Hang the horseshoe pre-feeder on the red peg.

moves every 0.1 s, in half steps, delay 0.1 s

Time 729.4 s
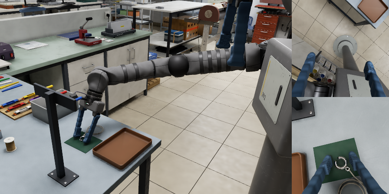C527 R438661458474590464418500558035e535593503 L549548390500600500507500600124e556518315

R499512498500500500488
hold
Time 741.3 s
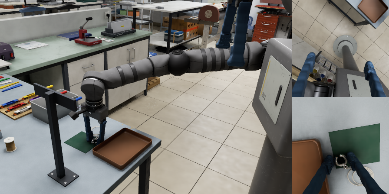C527 R452663456496600502414496551033e532584484 L549548390500600500507500600124e556518315

R501508502500500500500
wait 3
R501494502
R502474499497500500500
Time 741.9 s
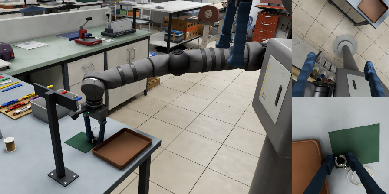C527 R452663456496600502414496551033e532584485 L549548390500600500507500600124e556518315

R501442494488502504500
R499412488474504509500
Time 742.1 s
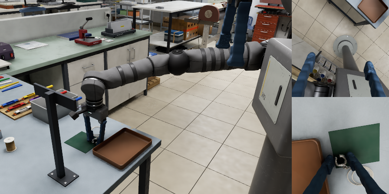C527 R453661456496600502414496551033e531582488 L548548390500600500507500600124e556518315

R499398486462506513500
R501392482456506515500
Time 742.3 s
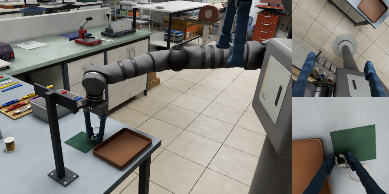C527 R452654455493600495415497552033e532578497 L548548390500600500507500600124e556518315

R502392476452506516500
R501390474450506517500
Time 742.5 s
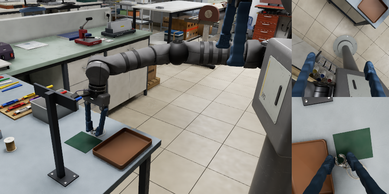C527 R453644453488597481416500555033e533576507 L548548390500600500507500600124e556518315

R498392471449506519500
R499392468449506519500e530520583
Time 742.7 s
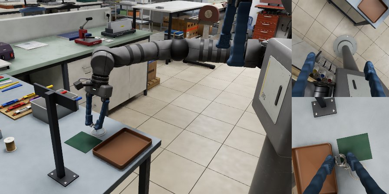C527 R452635451482593468417503556033e536576515 L548548390500600500507500600124e556518315

R497394467450506517500e529528568
R498394464450506517500
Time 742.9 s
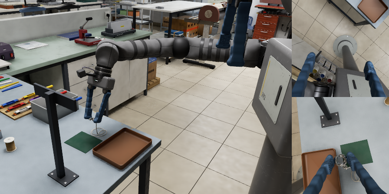C527 R452629449478589459418506556033e538578521 L548548390500600500507500600124e556518315

R495394464450506517500
R495396461450506517500
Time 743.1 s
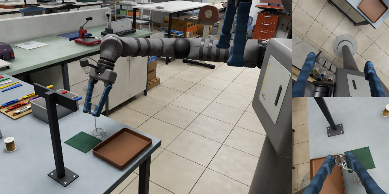C527 R452620446474581448418510557033e540580525 L548548390500600500507500600124e556518315

R493398458449508519500
R492400453449508519500
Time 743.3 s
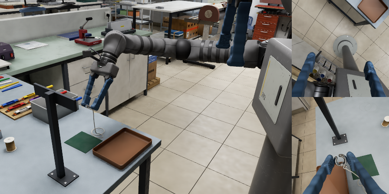C527 R452612443469572438419513557033e541583527 L548548390500600500507500600124e556518315

R489402448449506519500
R484406442452506519500
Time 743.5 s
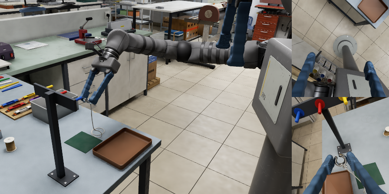C527 R451604439464561430419517556033e543587528 L548548390500600500507500600124e556518315

R476416435455506517500
R473428431459506516500
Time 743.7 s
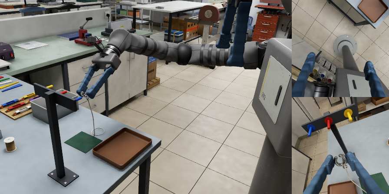C527 R450596434460550423419520555033e543590527 L548548390500600500507500600124e556518315

R473450438471504512500
R475470451482502506500
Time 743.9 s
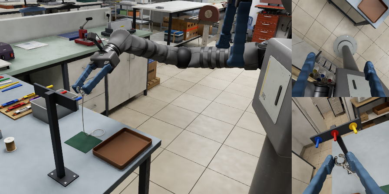C527 R447590428457538418419523554033e541593523 L548548390500600500507500600124e556518315

R483486470
R491496484
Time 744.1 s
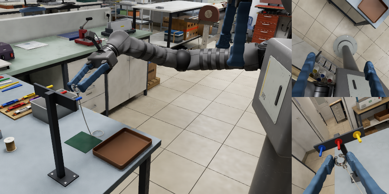C527 R445588424456535417419525553033e540593521 L548548390500600500507500600124e556518315

hold
hold
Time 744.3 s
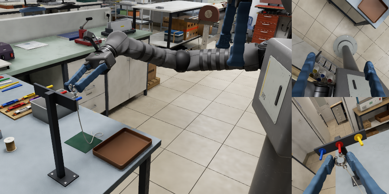C527 R445588424456534417419525553033e540593520 L548548390500600500507500600124e556518315

R499500498
hold
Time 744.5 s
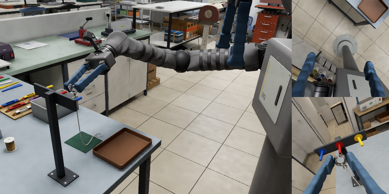C527 R445588424456534417419525553033e540594520 L548548390500600500507500600124e556518315

hold
hold
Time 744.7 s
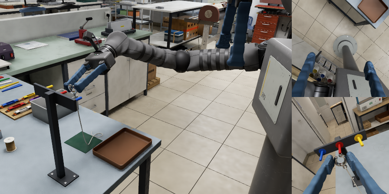C527 R445588424456534417419525553033e540593520 L548548390500600500507500600124e556518315

R496500495
R492500489
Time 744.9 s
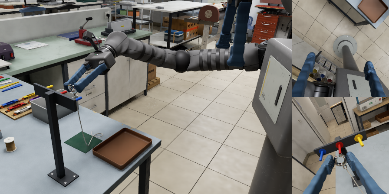C527 R445588424456534417419525553033e540593520 L548548390500600500507500600124e556518315

R486500478
R480500470
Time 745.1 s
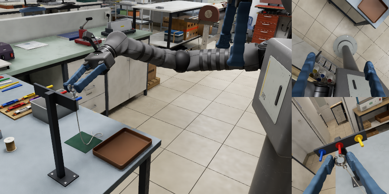C527 R444588423456534417419525553033e539593518 L548548390500600500507500600124e556518315

R476500465
R477500462
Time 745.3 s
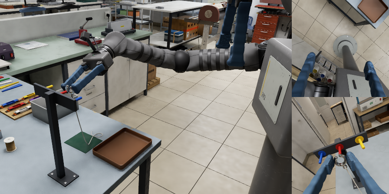C527 R442588420457534417419525553033e538592515 L548548390500600500507500600124e556518315

R477502467
R481504472
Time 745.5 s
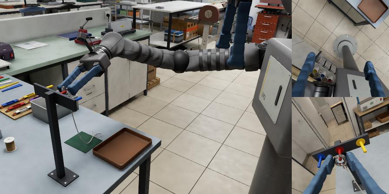C527 R440588417457534417419525553033e537591512 L548548390500600500507500600124e556518315

R487508480
R493508488
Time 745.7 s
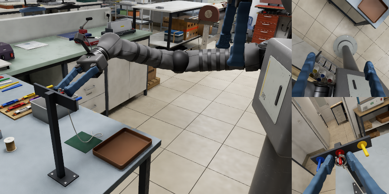C527 R439589415456534417419525553033e536591509 L548548390500600500507500600124e556518315

R496508495500502500500
hold
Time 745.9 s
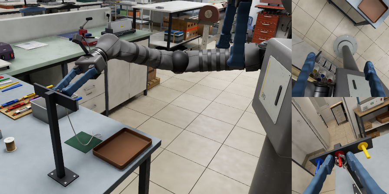C527 R438589414456534417419525553033e536591509 L548548390500600500507500600124e556518315

hold
R500500500
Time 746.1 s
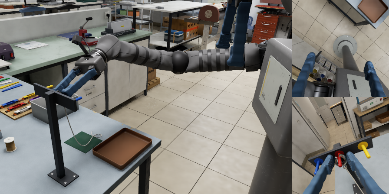C527 R438590414456534417419525553033e536591509 L548548390500600500507500600124e556518315

hold
hold
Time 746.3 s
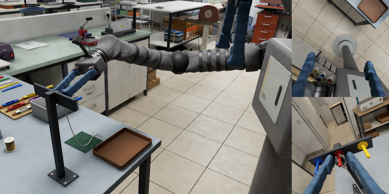C527 R438590414456534417419525554033e536591509 L548548390500600500507500600124e556518315

R500500500500500500520
hold
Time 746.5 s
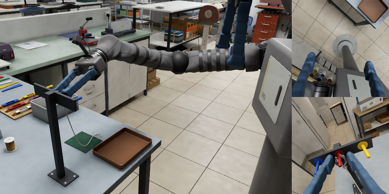C527 R438590414456534417419525554033e536591509 L548548390500600500507500600124e556518315

hold
hold
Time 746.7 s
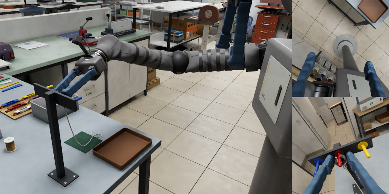C527 R438590414456534417419525554033e536591509 L548548390500600500507500600124e556518315

hold
hold
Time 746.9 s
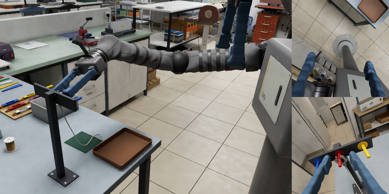C527 R438590414456534417419525554053e536591509 L548548390500600500507500600124e556518315

R504498505
R512494519
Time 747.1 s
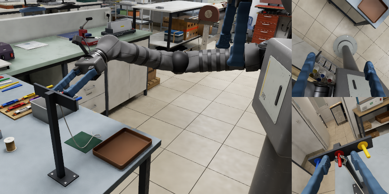C527 R438590414456534417419525554053e536591509 L548548390500600500507500600124e556518315

R523486540
R538474567
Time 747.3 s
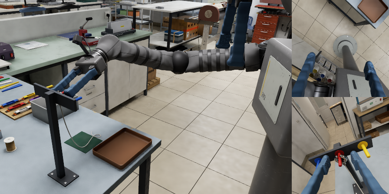C527 R439589415456534417419525554053e537592512 L548548390500600500507500600124e556518315

R548458587
R552446596
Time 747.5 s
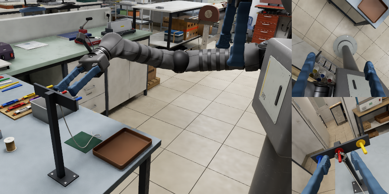C527 R442587421455534417419524554053e539592519 L548548390500600500507500600124e556518315

R548442589500498500500
R537448572
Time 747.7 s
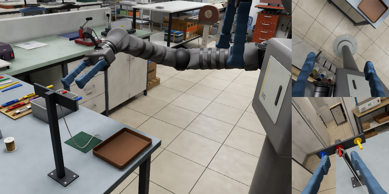C527 R447582430455534418420524554053e542590526 L548548390500600500507500600124e556518315

R525460549
R515478526
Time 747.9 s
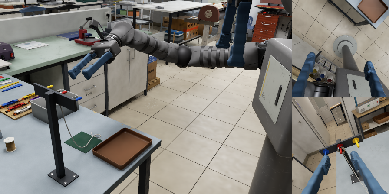C527 R449578434455534417419524554053e544589530 L548548390500600500507500600124e556518315

hold
hold
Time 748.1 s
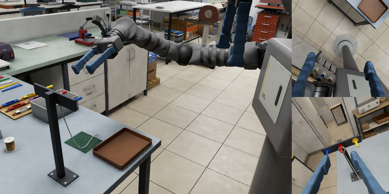C527 R450577437456534417419524554053e544588531 L548548390500600500507500600124e556518315

hold
hold
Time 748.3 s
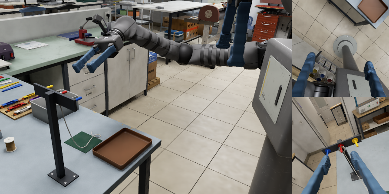C527 R450577437456534417419524553053e544588531 L548548390500600500507500600124e556518315

hold
hold
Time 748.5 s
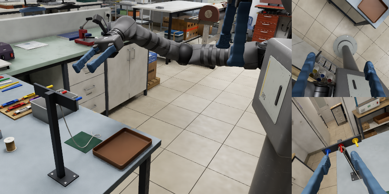C527 R450577437456534417419524553053e544588531 L548548390500600500507500600124e556518315

hold
hold
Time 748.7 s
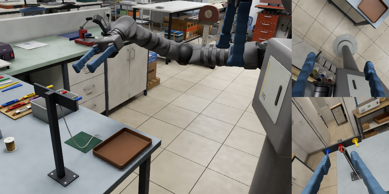C527 R450577437456534417419524553053e544588531 L548548390500600500507500600124e556518315

hold
hold
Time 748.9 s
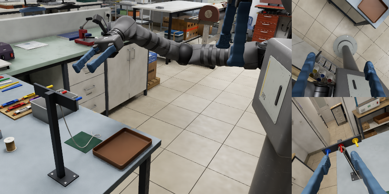C527 R450577437456534417419524553053e544588531 L548548390500600500507500600124e556518315

done
